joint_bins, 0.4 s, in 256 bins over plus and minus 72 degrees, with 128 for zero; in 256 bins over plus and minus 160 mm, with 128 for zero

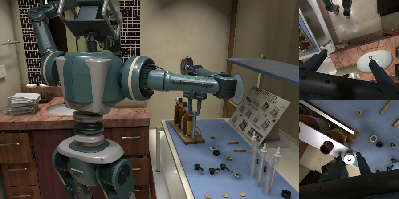R joints 74 75 -75 115 -94 91 50, 392 -346 1042, 0 0 -100, -17 -99 0, 37. L joints -16 142 54 89 143 -109 42, 347 231 1414, 0 0 -100, 0 100 0, 110. Torso joints 490. Base. Camera -816 -667 1462, 87 41 -28, 43 -90 0

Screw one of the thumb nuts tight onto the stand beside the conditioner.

126 128 130 128 128 128 50 86 128 128 128 128 128 128 128 255 128 128 128 128
